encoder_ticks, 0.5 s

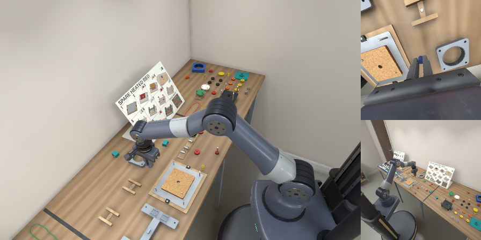R joints 16 55 56 0 68 101, 623 -165 894, 1 -1 -100, 89 -46 1, 13. Torso joints 480. Base. Camera 407 430 1753, 7 -71 -70, -100 -4 -6
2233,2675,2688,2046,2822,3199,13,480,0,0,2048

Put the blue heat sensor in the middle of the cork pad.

2206,2487,2981,2046,2720,3227,9,480,0,0,2048
